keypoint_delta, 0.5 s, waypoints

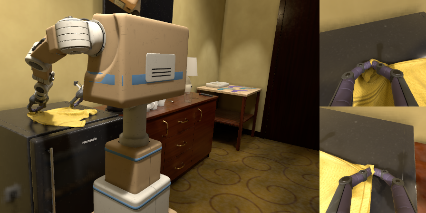R -517 360 1499, -61 76 24, 37 0 93, 0, tips 0 -8 144, 0 7 144. L -667 356 1332, -47 68 55, 76 0 65, 0, tips 0 5 146, 0 -9 147. Base. Camera 1232, 1 22 98, 100 -5 0

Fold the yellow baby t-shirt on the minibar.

R491503509493493502493493502t500525485i500465475 L494502503501491511500491512t500486493i500522489 B500500500
